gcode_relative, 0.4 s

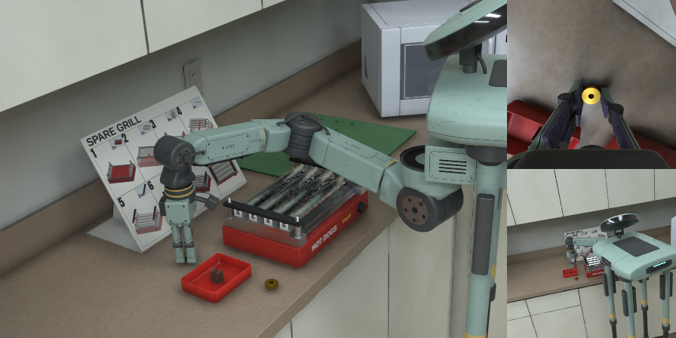R 745 177 22, 0 0 -100, 23 -97 0, 26. Base. Camera 32 1466 894, 35 -84 -42, -93 -35 -7

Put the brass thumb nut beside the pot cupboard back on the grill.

G91 G1 X0.0 Y0.0 Z2.6 A0.0 B0.0 C0.0 S0.3
